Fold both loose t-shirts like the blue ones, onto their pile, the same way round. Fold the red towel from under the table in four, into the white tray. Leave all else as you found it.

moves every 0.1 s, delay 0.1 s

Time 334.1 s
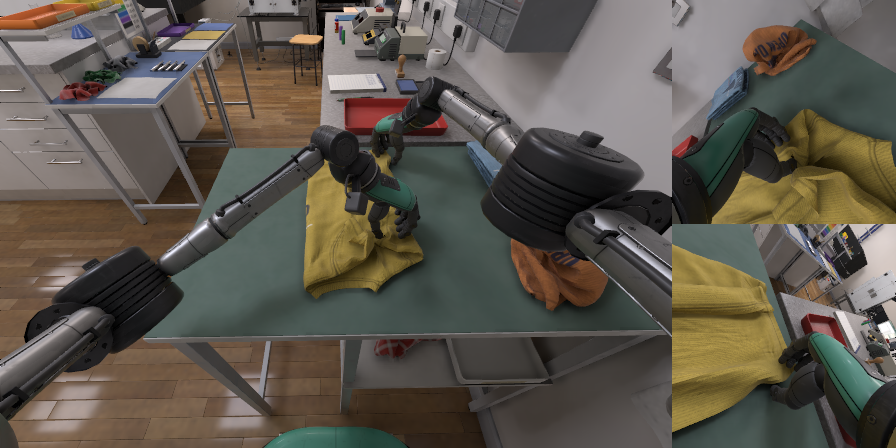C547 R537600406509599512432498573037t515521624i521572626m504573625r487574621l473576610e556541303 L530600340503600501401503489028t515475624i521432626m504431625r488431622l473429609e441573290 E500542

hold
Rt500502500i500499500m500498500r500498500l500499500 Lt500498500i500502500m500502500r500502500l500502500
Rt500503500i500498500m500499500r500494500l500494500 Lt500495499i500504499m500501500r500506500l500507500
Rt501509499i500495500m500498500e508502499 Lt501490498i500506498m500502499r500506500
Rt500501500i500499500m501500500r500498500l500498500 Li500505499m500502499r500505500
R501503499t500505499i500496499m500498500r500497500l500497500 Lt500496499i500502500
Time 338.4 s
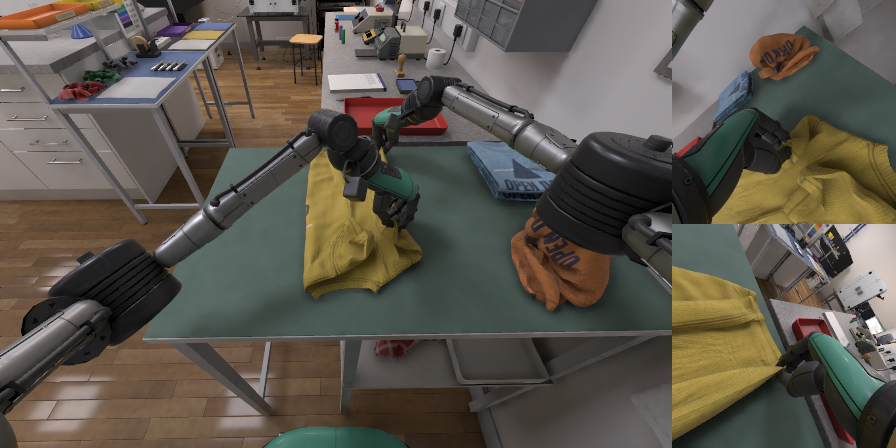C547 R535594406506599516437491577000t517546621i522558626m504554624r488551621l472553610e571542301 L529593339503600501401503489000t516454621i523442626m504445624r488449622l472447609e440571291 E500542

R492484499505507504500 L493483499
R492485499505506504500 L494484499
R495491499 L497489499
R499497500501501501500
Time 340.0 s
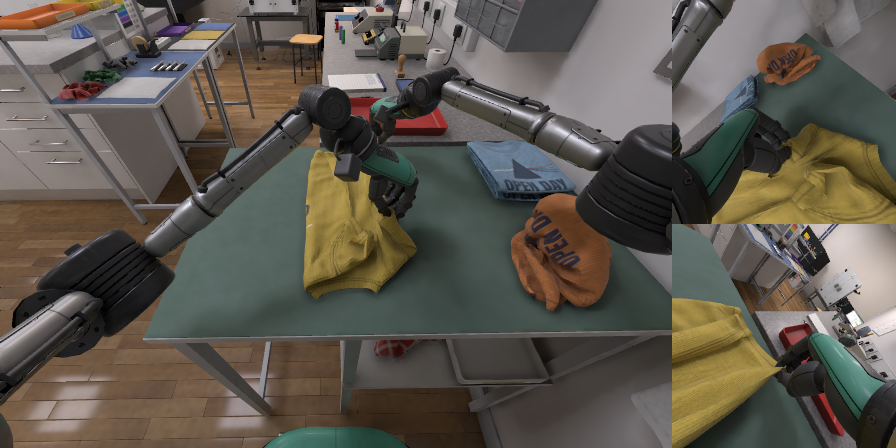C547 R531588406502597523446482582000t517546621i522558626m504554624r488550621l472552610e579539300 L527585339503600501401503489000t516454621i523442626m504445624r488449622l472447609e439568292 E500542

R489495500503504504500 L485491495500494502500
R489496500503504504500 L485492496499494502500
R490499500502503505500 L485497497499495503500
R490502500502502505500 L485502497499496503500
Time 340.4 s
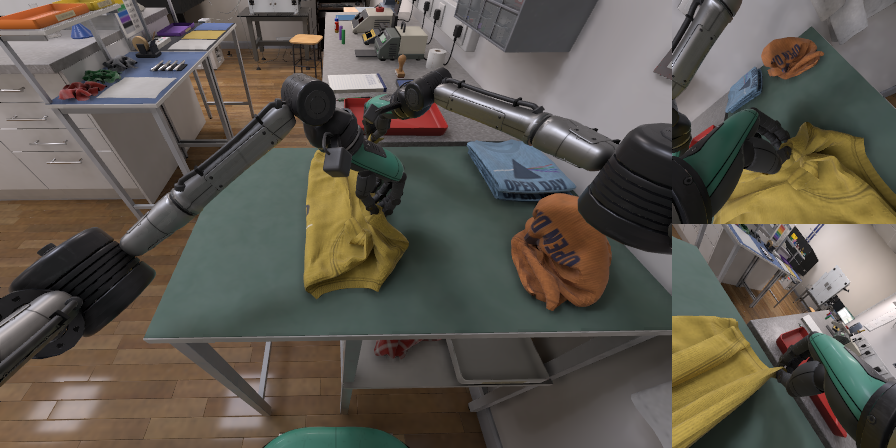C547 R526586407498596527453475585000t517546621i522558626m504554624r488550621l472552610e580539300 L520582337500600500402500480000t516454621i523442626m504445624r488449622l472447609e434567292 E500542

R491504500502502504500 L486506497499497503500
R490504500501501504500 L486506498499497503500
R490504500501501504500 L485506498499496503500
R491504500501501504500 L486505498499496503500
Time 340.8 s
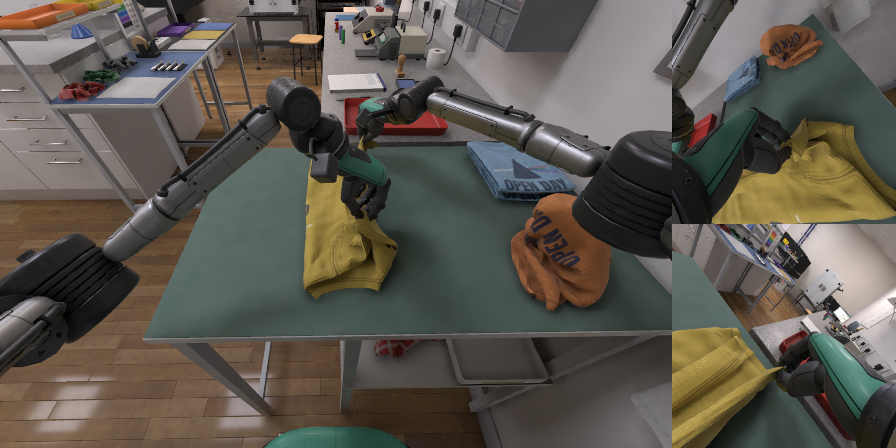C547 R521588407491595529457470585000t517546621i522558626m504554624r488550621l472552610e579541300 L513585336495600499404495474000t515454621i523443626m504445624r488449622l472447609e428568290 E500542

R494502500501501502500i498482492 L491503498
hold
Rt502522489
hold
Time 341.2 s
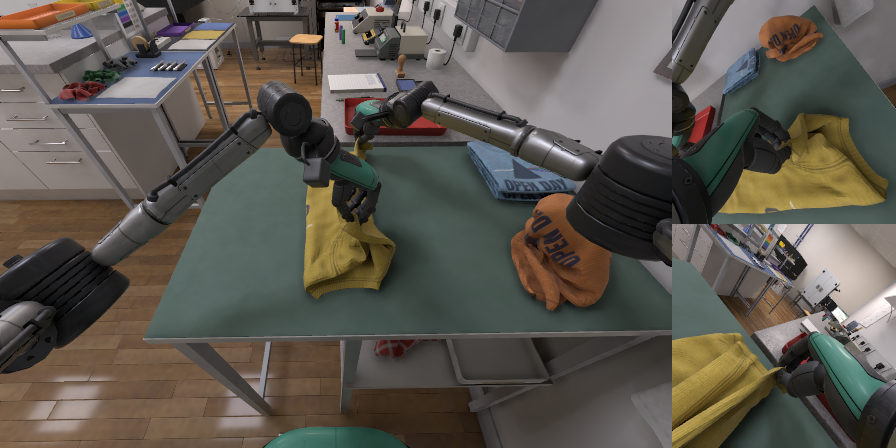C547 R519589407490595530458469585000t516546621i521558626m504554624r488550621l472552610e578542300 L510585335493600498404493472000t515454621i523443626m504445624r488449622l472447609e426568289 E500542

hold
Ri499481492
Rm500493497 L500499500
R501499501
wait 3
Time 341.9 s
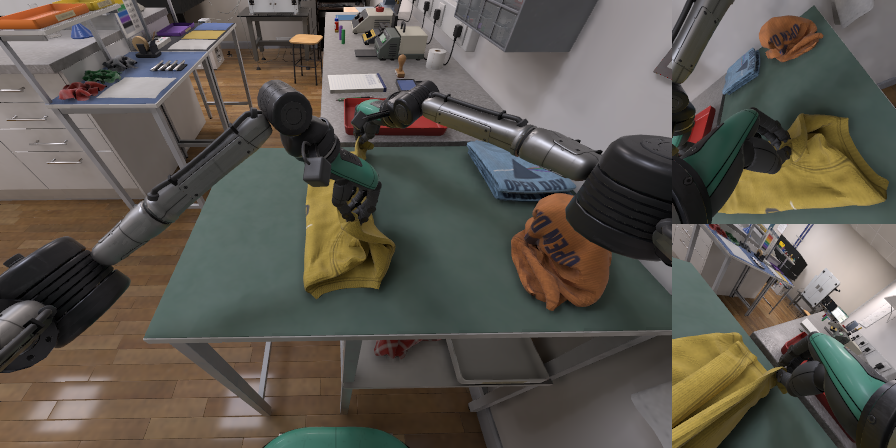C547 R520588407490595530458469585000t517546622i521558626m504554625r488550621l472552610e578542300 L510585335493600498404493472000t515454621i523443626m504445624r488449622l472447609e426568289 E500542

hold
R505502499 L507501502
R510503499 L513502504
R512504499 L516502504
R511504499 L515502504
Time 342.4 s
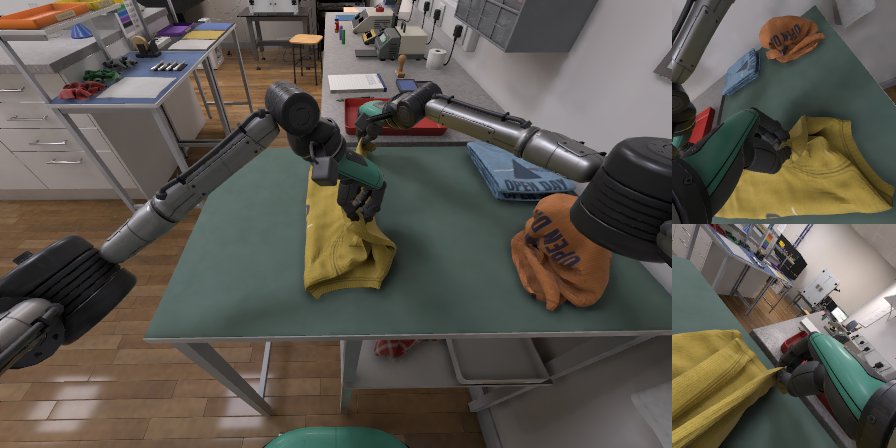C547 R522589407490595530458469585000t517546622i521558626m504554625r488550621l472552610e580542299 L513586336493600498404493472000t515454621i523443626m504445624r488449622l472447609e429568290 E500542

R511504499 L515503504
R511503499 L515503505
R510505499 L514504504
R509506499 L513507503
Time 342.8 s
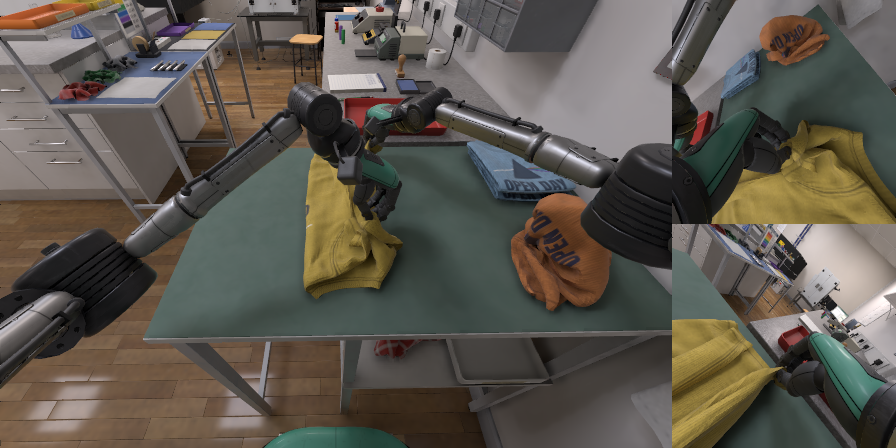C547 R527591407490595530458469585000t517546622i521558626m504554625r488550621l472552610e582543298 L520587338493600498404492472000t515454621i523443626m504445624r488449622l472447609e435567292 E500542

R508507499 L513509502
R508507500e503500499 L513508502
R509508499 L513508503
R508507499 L512508503
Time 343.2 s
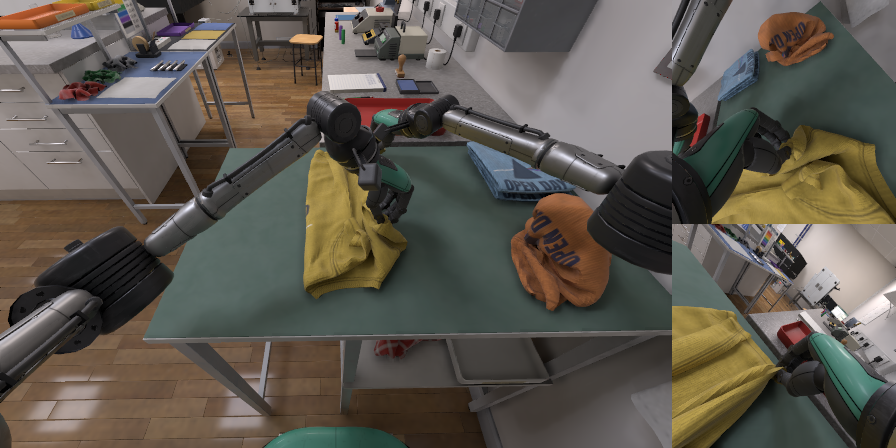C547 R531594407490595530458469585000t517546622i521558626m504554625r488550621l472552610e585544297 L526591340493600498404493472000t515454621i523443626m504445624r488449622l472447609e441568293 E500542

R503505499 L504506501
R498503500 L495504501
R494502500 L491504501
R494501500 L490503501
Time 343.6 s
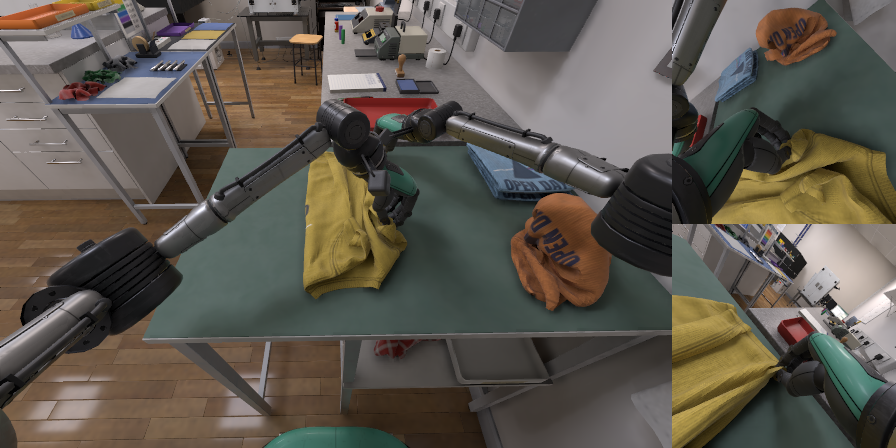C547 R532596406490595530458469585000t517546622i521558626m504554625r488550621l472552610e585545297 L527594341493600498404492472000t515454621i523443626m504445624r488449622l472447609e441568293 E500542

R493500500 L487501500
R491499500 L484500500
R489499500 L483499500
R489499500 L482499500
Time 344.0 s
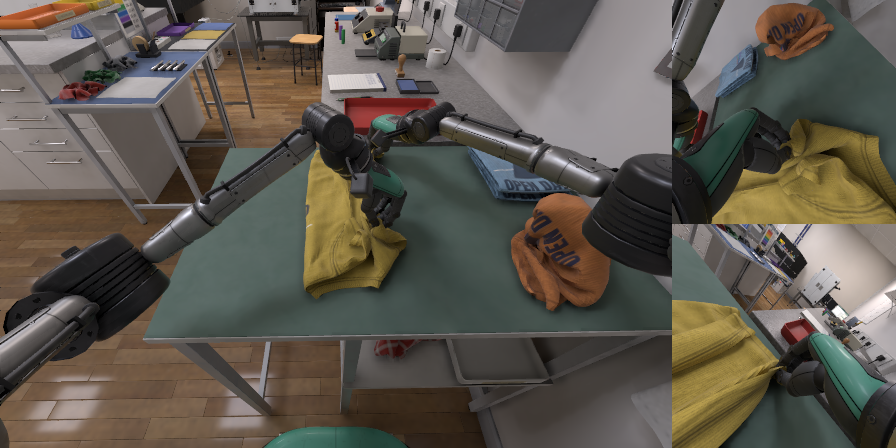C547 R529597407490595530458469585000t517546622i521558626m504554625r488550621l472552610e583545298 L522594341493600498404493472000t515454621i523443626m504445624r488449622l472447609e436569291 E500542

R490499500 L482499499
R491498500 L483499500
R494499500 L489499500
hold
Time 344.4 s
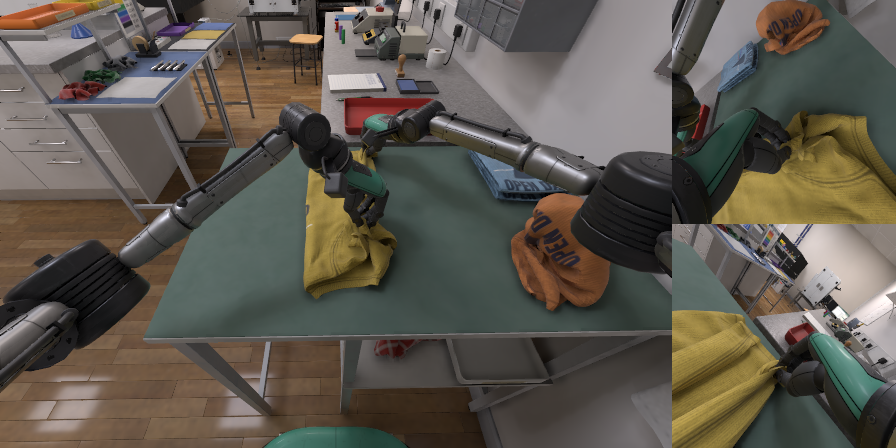C547 R524596407490595530458469585000t517546622i521558626m504554625r488550621l472552610e580545299 L514594341493600498404493472000t515454621i523443626m504445624r488449622l472447609e430570289 E500542

R500500500
hold
hold
R500499500
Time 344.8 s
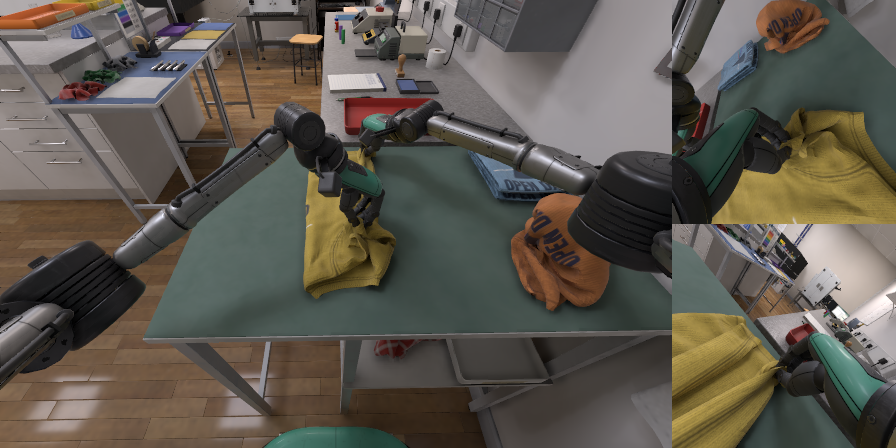C547 R524596407490595530458469585000t517546622i521558626m504554625r488550621l472552610e580545299 L513594341493600498404493472000t515454621i523443626m504445624r488449622l472447609e430570289 E500542

hold
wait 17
R498500500 L496500497
R496501500 L492501495
R495501499 L491501494
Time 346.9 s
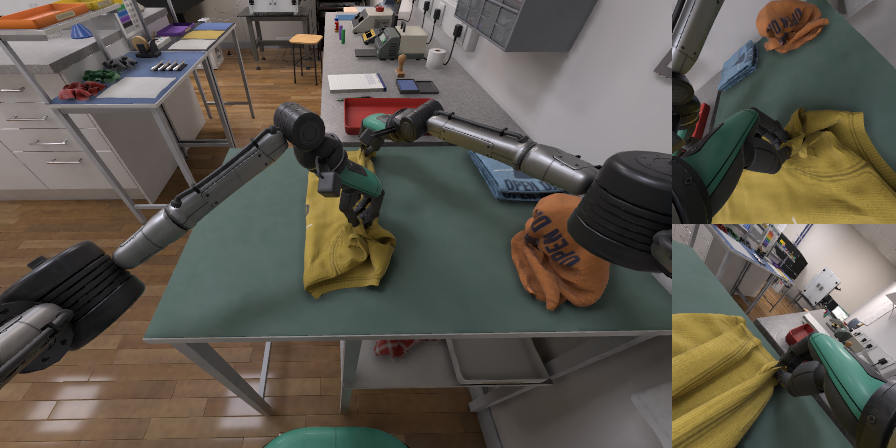C547 R524597407490595530458469585000t517546622i521558626m504554625r488550621l472552610e579545299 L512594340493600498404493472000t515454621i523443626m504445624r488449622l472447609e428570289 E500542

R495500499 L492501494
R497500500 L495500496
R499500500
L500500500
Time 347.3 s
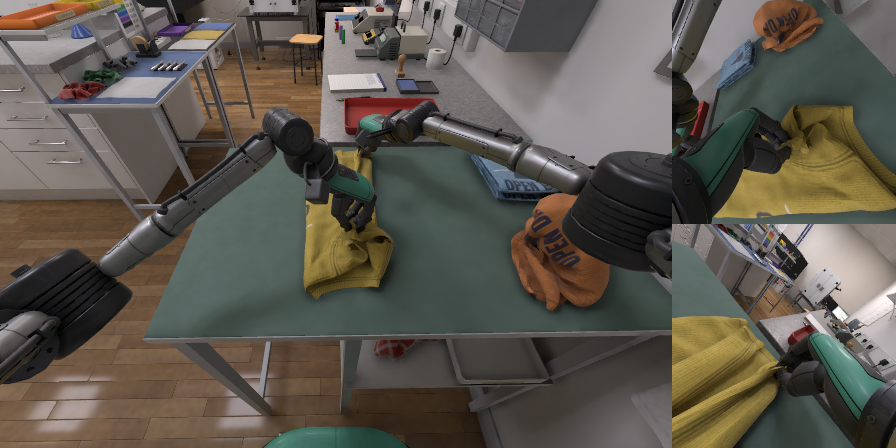C547 R522597407490595530458469585000t517546622i521558626m504554625r488550621l472552610e578545299 L510594338493600498404493472000t515454621i523443626m504445624r488449622l472447609e426571287 E500542

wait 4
Rt501512494i499487495m501498498r500504501l500504500 Lt502488494i497512495m500502498r499496500l500496500
Rt499494500i500500498m500507500r500507500l500509500 Lt500505500i498500498m500494500r500493499l500491500
Rt499482503i500508500m500512501r500516500l500515500 Lt500518503i499491500m500489501r500489500l500487500
Rt499479503i500510500m500513501r500514500l500510500 Lt501521504i500490500m500489502r501492499l500491500
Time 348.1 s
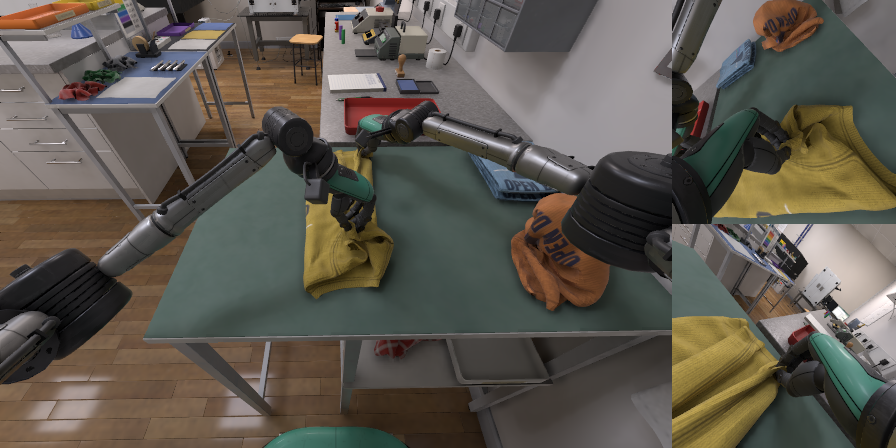C547 R522597407490595530458469585000t516546621i521558626m504556624r488554622l472556610e578545299 L509595338493600498404493472000t514455621i521442625m504443624r487445622l472444609e426571287 E500542

Rm500508501r500509500l501507500 Lt500517503m500493501r500491500l501492500
Rt499494501i500503500m500503500r500504500l501504500 Lt500506501i500497500m500498500r500494500l500495500
hold
Lt500499500
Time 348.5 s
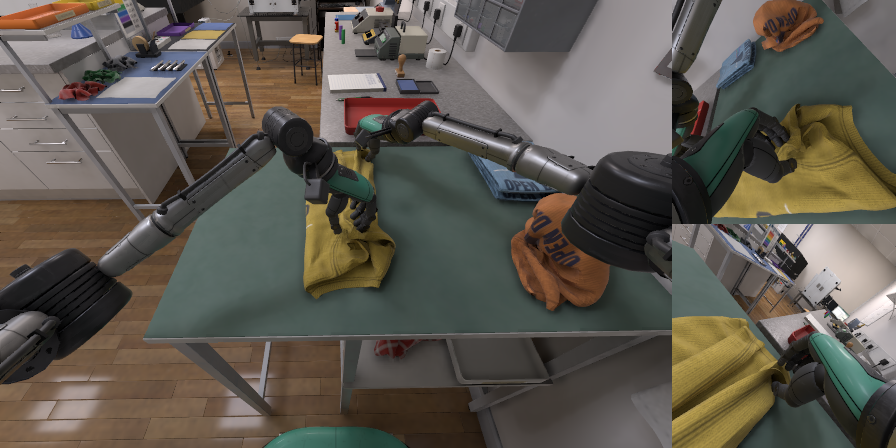C547 R522597407490595530458469585027t515526624i521568626m504568625r487567622l473568610e578545299 L509595338493600498404493472028t515475625i521432625m504432625r488434621l473432609e426571287 E500542

hold
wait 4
R500497500 L500497500
R499487500 L498484500
R499475499 L494471499501499500500
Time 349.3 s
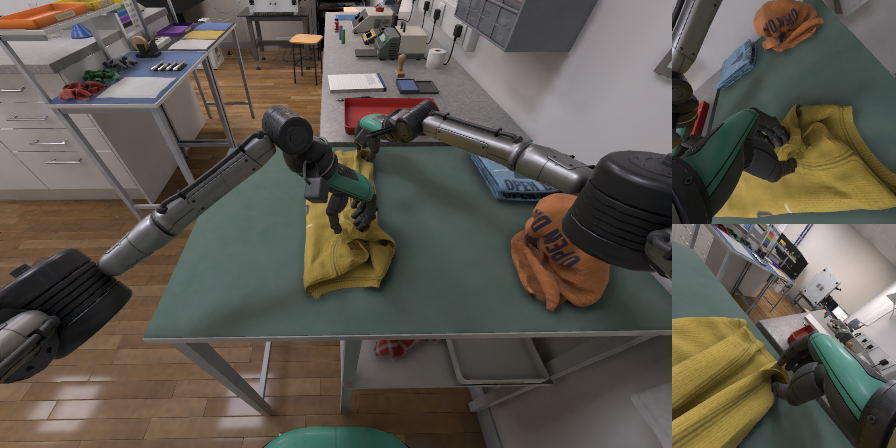C547 R522596407490595530458469585026t515526625i521568626m504568625r487568622l473569610e578545299 L509593338493600498404493472027t515474625i521432625m504433625r488433621l472431609e426571287 E500542

R507471493497502500500e513482498 L483468498501493499500
R515472487494504499500 L472472497501488497500
R520473484493506499500 L466474496501486496500
R521475482493506499500 L465476495501485496500
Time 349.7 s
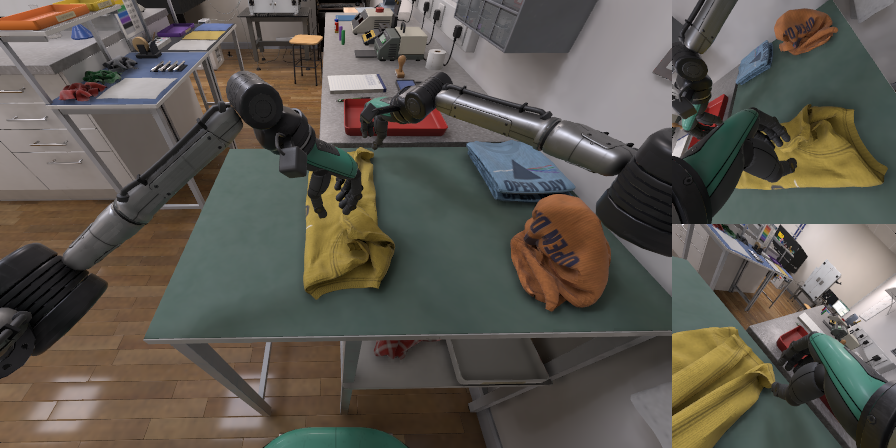C547 R526585403492596525462474589026t515526625i521567626m504568625r487568622l473569610e584539298 L501581338496600499408496460027t515474625i521432625m504433625r488433621l472431609e420568287 E500542

R523480477493505499500 L464481495501485497500
R525485471494505499500 L462489494500486499500
R526487467495506499500 L461491494500487501500
R524488468496505499500 L463492494500488501500
